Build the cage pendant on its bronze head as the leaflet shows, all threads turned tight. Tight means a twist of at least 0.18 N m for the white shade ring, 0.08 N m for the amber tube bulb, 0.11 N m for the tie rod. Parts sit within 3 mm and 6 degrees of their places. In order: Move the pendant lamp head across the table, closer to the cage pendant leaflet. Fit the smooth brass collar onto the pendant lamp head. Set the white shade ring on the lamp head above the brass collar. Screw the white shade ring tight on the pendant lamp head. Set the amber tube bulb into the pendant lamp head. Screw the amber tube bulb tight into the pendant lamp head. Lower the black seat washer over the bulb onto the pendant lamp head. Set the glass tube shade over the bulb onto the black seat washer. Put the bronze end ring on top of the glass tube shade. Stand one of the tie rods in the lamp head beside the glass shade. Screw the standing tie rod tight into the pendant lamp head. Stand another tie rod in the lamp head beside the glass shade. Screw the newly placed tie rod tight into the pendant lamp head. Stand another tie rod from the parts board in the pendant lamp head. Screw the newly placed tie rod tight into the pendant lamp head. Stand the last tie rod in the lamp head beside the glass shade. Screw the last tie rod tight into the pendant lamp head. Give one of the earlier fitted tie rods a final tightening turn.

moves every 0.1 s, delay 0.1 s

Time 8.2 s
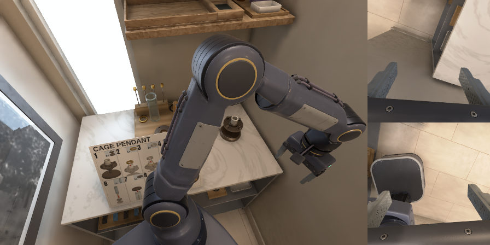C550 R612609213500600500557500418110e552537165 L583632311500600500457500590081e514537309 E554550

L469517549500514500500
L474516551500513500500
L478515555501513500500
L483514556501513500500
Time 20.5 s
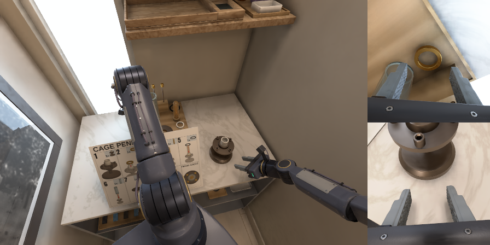C550 R566688344454571553575500566050e607596254 L437685420510598518412500548060e460579355 E554550

R500499499 L503522504
L503523504
L503519503
L502513502
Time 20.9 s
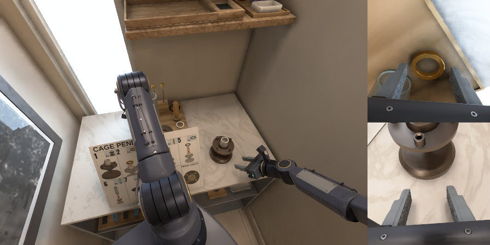C550 R566688343454571553575500566050e607595254 L438696423510598518413500548060e459587358 E554550

L500506500
L500501499
hold
hold
hold
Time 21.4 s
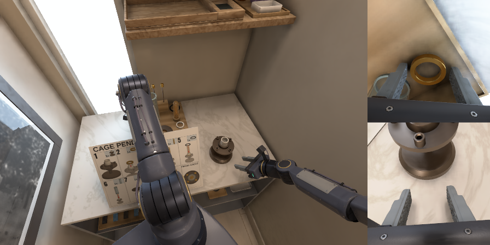C550 R566688343454571553575500566050e607596254 L438698423510598519412500548060e459589359 E554550

L500499498500500500496
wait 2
L500499499500500500496
hold
L500499499500500500496
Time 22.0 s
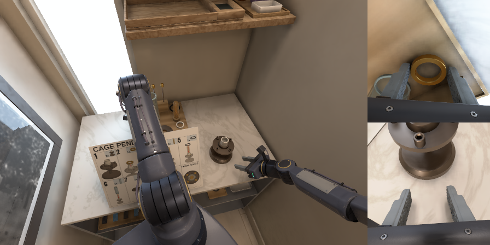C550 R566688343454571553575500566050e607596254 L439698423510598519412500548054e459589359 E554550

hold
L500498499500500500496
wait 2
L500497498
L499487497
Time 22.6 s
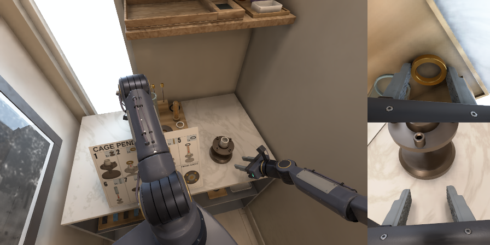C550 R566688343454571553575500566050e607596254 L439698423510598518412500548050e460588359 E554550

L498474495
L494459489
L492450483
L490444481
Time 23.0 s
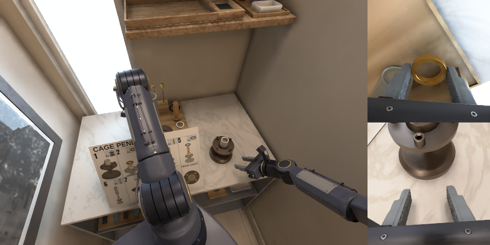C550 R566688343454571553575500566050e607596254 L437685420510598519412500548050e460575353 E554550

L491444480
L494445479499502500500
L501446477499504500500
L517453474500509500500
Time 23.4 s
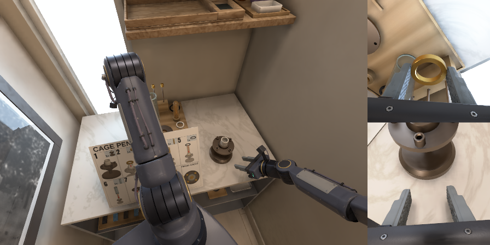C550 R566688344454571553575500566050e607596254 L434661412510598518413500550050e462558342 E554550

L534463473500514500500
L546478475499518500500
L553490477499519499500
L557497478500520499500
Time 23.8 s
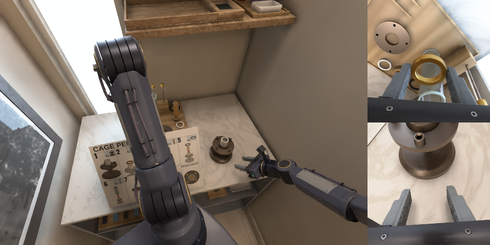C550 R566688344454571553575500566050e607596254 L449648401513598515426500568050e467546330 E554550

L557499479500520500500
L557499479500520500500
L558499478500520500500
L556499479500520500500
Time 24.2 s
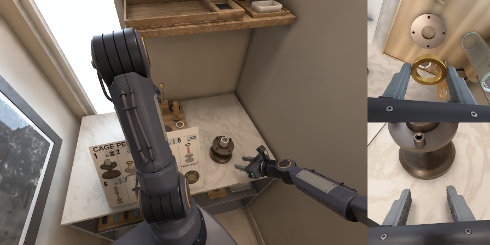C550 R565688344454571553575500566050e607596254 L471648393517598511446500584050e470541325 E554550

L556498479500520500500
L557499478500520499500
L557499478500520499500
L555499479500519500500
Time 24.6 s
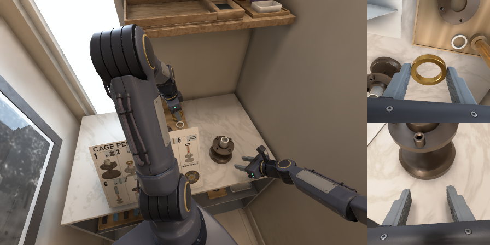C550 R565688344454571553575500566050e607596254 L496648383520598506474499597050e472539321 E554550

L556498479500520500500
L556498478499520500500
L556499478499520499500
L555502479500519499500
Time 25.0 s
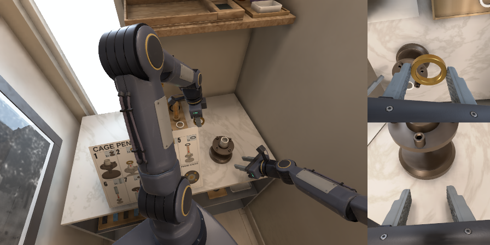C550 R565688344454571553575500566050e606595254 L520647374520598499504500600050e476539323 E554550

L554508479500519500500
L547520482500517500500
L537531485500513499500
L520533491501507499500
